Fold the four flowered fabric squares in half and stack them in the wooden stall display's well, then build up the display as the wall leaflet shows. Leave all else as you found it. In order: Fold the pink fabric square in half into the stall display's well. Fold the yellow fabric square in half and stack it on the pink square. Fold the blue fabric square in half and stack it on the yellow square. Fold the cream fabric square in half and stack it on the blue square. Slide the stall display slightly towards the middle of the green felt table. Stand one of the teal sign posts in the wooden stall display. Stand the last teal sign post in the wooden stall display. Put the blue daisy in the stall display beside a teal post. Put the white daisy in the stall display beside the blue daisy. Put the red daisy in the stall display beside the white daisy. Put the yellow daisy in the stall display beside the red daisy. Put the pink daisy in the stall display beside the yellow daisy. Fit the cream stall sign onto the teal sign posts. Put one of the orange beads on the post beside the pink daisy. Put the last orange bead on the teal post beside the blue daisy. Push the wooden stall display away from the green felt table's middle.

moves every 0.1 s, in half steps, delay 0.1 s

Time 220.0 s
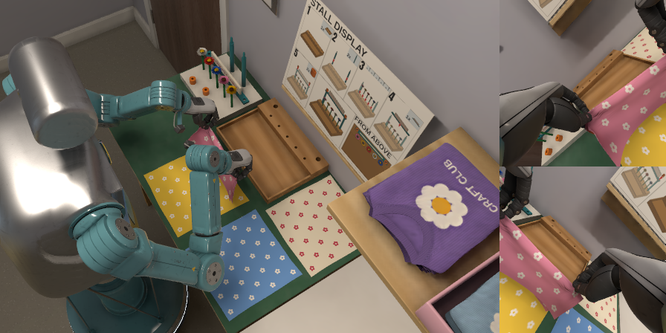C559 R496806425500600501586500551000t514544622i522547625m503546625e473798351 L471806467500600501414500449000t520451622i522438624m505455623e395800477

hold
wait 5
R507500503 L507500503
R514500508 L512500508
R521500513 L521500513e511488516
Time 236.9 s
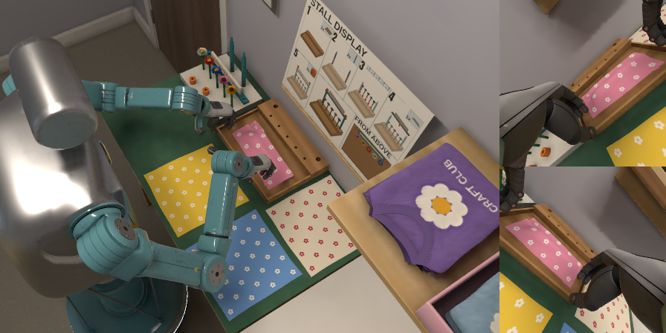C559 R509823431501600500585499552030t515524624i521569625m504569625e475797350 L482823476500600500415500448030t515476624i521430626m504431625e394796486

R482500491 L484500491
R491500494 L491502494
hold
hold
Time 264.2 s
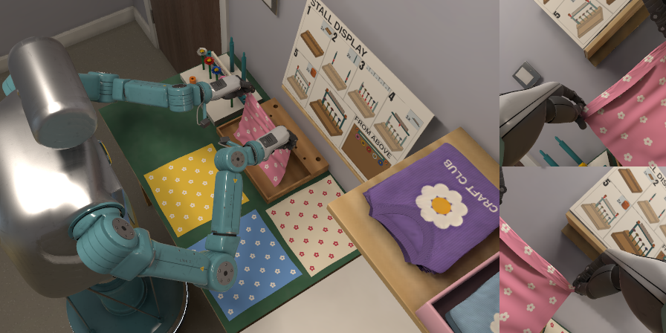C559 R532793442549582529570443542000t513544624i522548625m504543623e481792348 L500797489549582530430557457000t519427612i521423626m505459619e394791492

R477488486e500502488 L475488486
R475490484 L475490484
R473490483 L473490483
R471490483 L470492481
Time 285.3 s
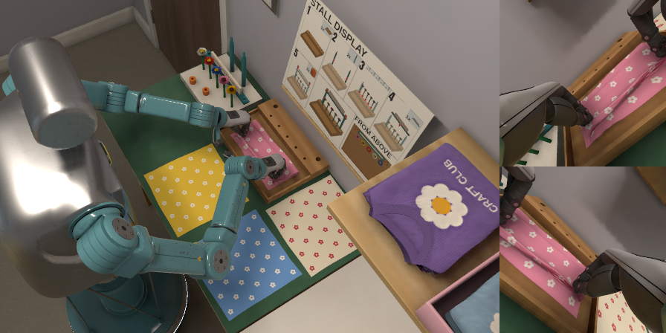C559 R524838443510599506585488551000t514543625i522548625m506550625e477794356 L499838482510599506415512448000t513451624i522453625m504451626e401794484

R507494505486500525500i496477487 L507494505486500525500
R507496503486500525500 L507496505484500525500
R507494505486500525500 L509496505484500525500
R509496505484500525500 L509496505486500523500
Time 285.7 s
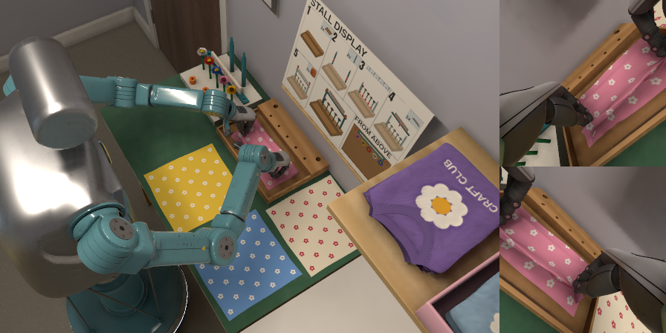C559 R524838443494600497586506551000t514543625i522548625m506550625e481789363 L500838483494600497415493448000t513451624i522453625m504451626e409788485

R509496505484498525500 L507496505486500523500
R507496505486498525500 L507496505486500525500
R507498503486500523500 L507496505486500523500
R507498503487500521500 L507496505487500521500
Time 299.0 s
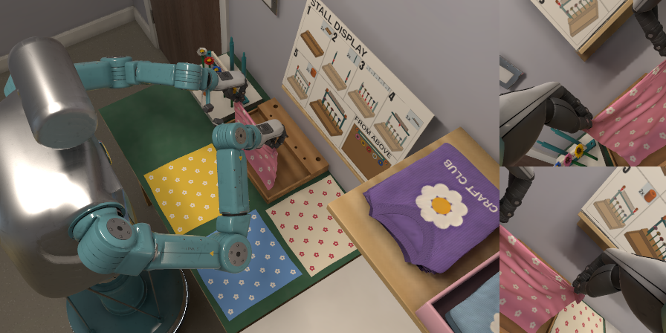C559 R521789441520597513583476550000t514543625i522548625m506551625e490781357 L496789482521597512417524450000t514460625i522450626m505450625e407779496

R477462486505500493500 L477462486505500493500
R468480481503500495500 L468480481503498495500
R459494477e499506484 L459494477
R450500472500500498500 L452500470502500500500
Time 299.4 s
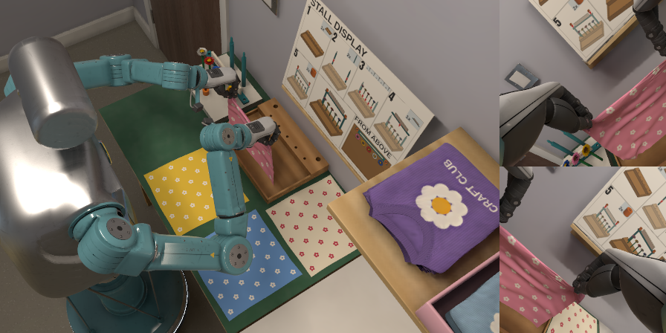C559 R515783438525596516582471549000t514543625i522548625m506551625e490781355 L490783478525596515418529450000t514460625i522450626m505450625e407778498

R450502470 L450502468
R461508476 L461508476500500500500
R479516487 L478518488
R491528494 L491528495
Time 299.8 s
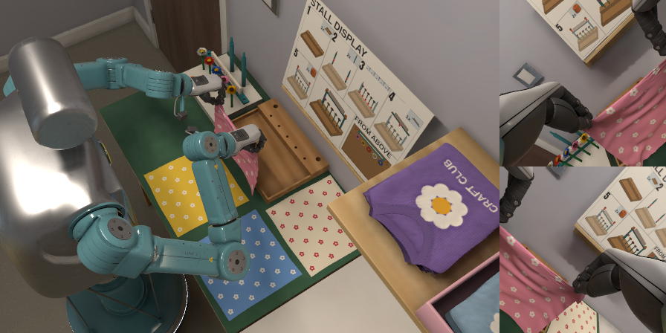C559 R506783433526595516582470549000t514543625i522548625m506551625e489783352 L482783473526595516418530451000t514460625i522450626m505450625e403781497

R495534497 L495534497
R498534498 L498532498
R500524500 L500524500
R500514500 L500514500
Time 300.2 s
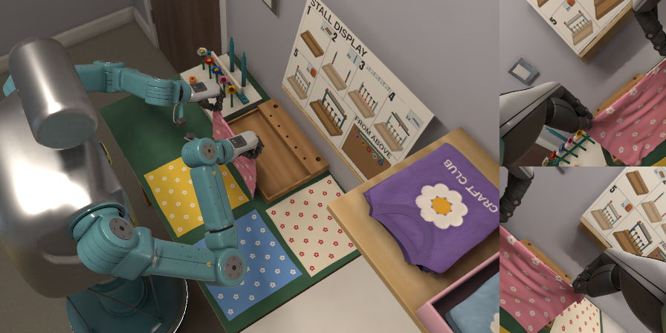C559 R505790432526595515582470549000t514543625i522548625m506551625e487786349 L480790472525595515418530450000t514460625i522450626m505450625e400784497

hold
hold
hold
hold
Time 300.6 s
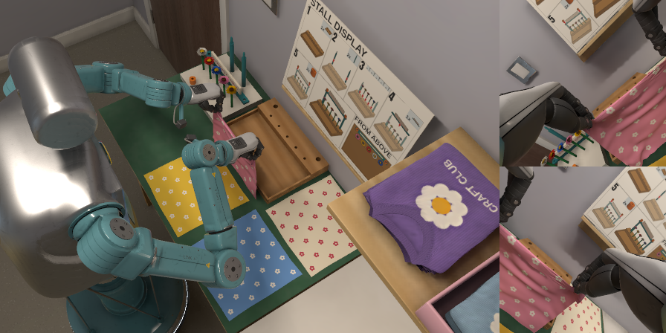C559 R505791432525595515582470549000t514543625i522548625m506551625e486787348 L480791472525595515418530450000t514460625i522450626m505450625e399785497

hold
hold
R503506504 L504506501
R507512505 L509514505
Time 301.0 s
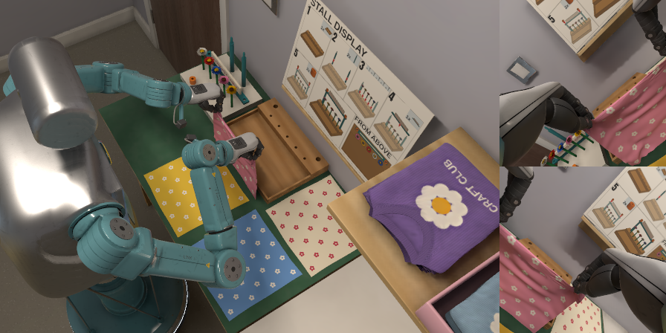C559 R505791432525595515582470549000t514543625i522548625m506551625e486787348 L481791472526595515418530450000t514460625i522450626m505450625e399785497

R514520508 L514520508e497498505
R520524511 L518524511
R525524516 L525524514
R527522517 L527524517
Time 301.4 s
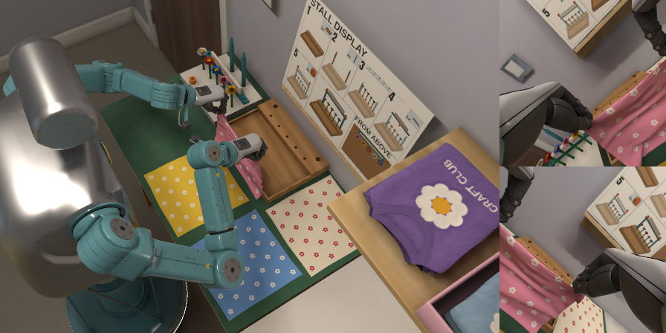C559 R508795434525596515582470549000t514543625i522548625m506551625e486787348 L484796474525595516418530450000t514460625i522450626m505450625e398785497

R530520519 L530520519
R532520519 L532520519
R529522517e505494503 L529522517
R525526516 L525526516
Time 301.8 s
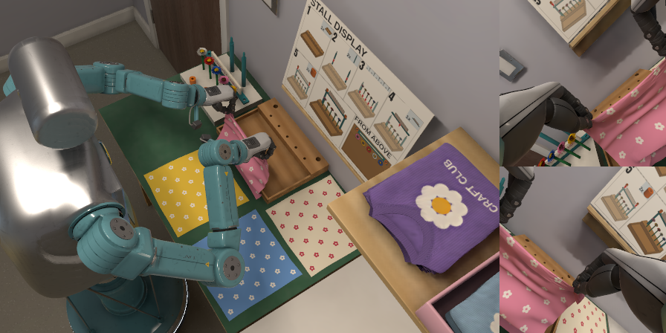C559 R515800438525596515582471549000t514543625i522548625m506551625e485787349 L490800478525596515418529450000t514460625i522450626m505450625e399785496

R523530514 L523530514
R522532512 L521532515
R522534512 L521534513
R521536513 L521536513
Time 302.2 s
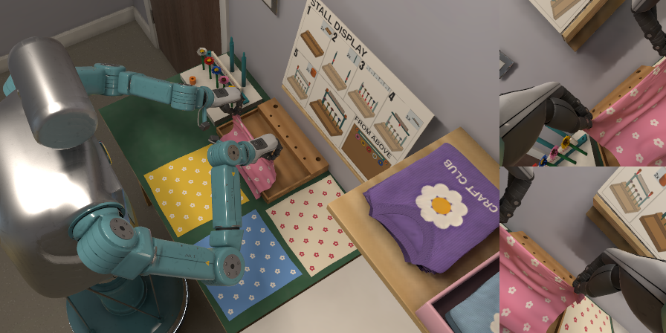C559 R520806441525596515582470549000t514543625i522548625m506551625e485787350 L495806481525596515418530450000t514460625i522450626m505450625e400786495

R521536513 L521536513
R521534513 L522534512
R521532515 L523532514
R523532514 L523532514
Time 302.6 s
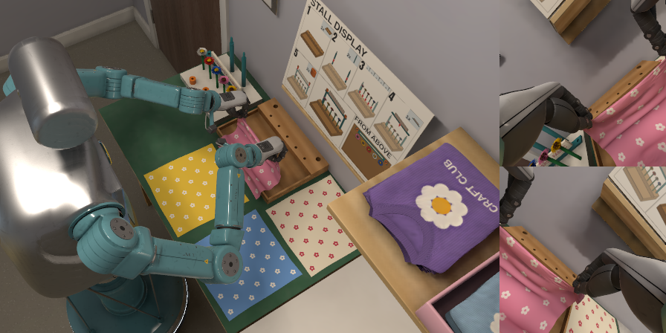C559 R524813443525596515582470549000t514543625i522548625m506551625e484788351 L499813484525596515418529450000t514460625i522450626m505450625e400787493

R525532514 L523532514
R523532514 L525530514e513496496
R525530514 L525530516
R525530514 L525528516
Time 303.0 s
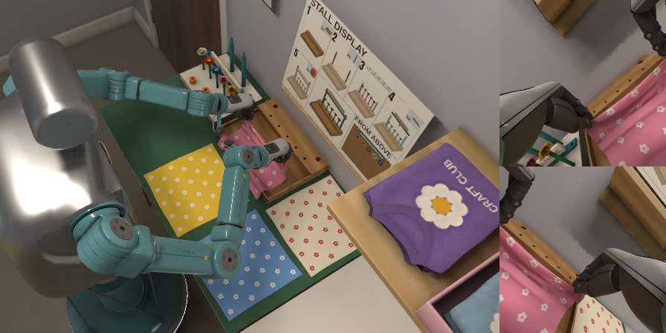C559 R529821447525596515582471549000t514543625i522548625m506551625e483789354 L505821487525595516418530450000t514460625i522450626m505450625e403787492

R525528516 L525528514
R527526515 L525526516
R529524517 L527524517
R529522517 L529522517
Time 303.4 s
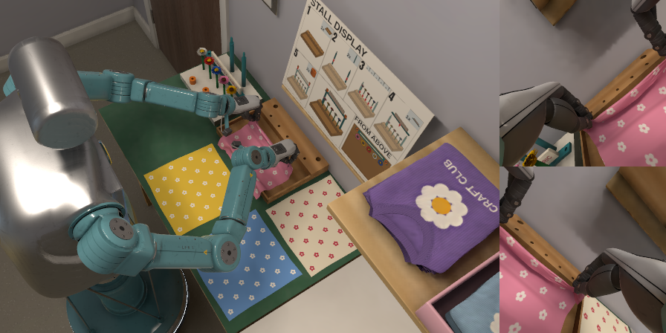C559 R535827450525596515582470549000t514543625i522548625m506551625e483788359 L510827490525596515418529450000t514460625i522450626m505450625e406787489

R527520517 L529520517
R527518517 L527518517
R525514514 L525514514
R520510511 L519512513
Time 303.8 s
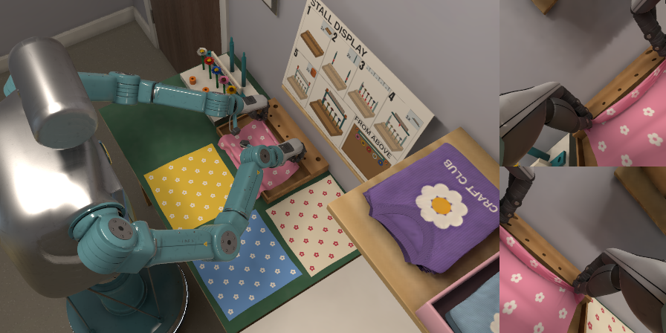C559 R541831454525596515582470549000t513543625i522548625m506550625e483786365 L516831494525596515418530450000t514460625i522450626m505450625e411785486

R514508510 L516508509
R511506506 L512504508
R507502505 L507502503
R502500502
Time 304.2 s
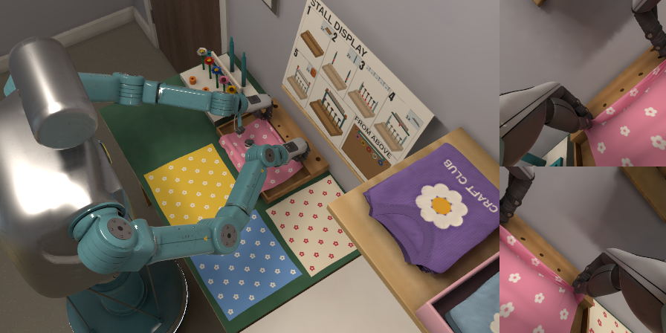C559 R544832455525596515582470549000t513543625i522548625m506550625e483785369 L519832496525595515418530450000t514460625i522450626m505450625e415784484

hold
hold
hold
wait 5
R504504501 L503504504
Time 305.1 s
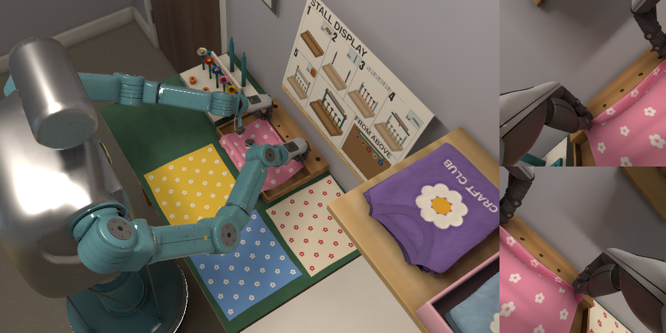C559 R544832455525595515582470549000t513543625i522548625m506550625e483785369 L519832496525595515418530450000t514460625i522450626m505450625e415784484

R509506505 L507506505
R509506505 L509506505
R507506503 L507506505
hold
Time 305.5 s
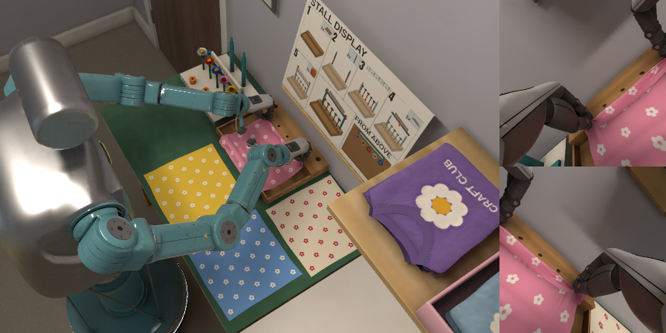C559 R545834456525595515582470549000t513543625i522548625m506550625e483784370 L521834497525595515418530450000t514460625i522450626m505450625e416783483

hold
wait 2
Rt506533483i496481490m499490494 Lt505466482i496523488m500510494
Rt504514493i498496497m499501498 Lt503484492i498507496m499499498
Rt502491499i500513501m499513500 Lt501506498i499489499m499487500
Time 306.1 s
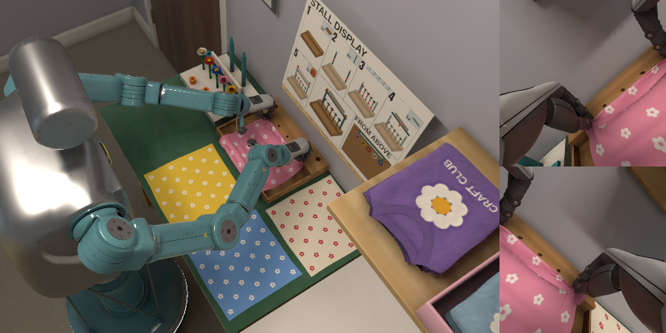C559 R546834456525595516582470549000t513543625i522548625m505551625e483784371 L521834497525595515418530450000t514460625i522450626m506450625e417783483

Rt502482501i500519501m501513500 Lt501514500i500483501m497487500
Rt503479500i499521500m500516500 Lt501517501i499481500m498483501
Rt501486500i499512499m500509500 Lt500512501i500488500m499490500
Rt500496499i499504499m500504500 Lt500504500i500497499m500495500
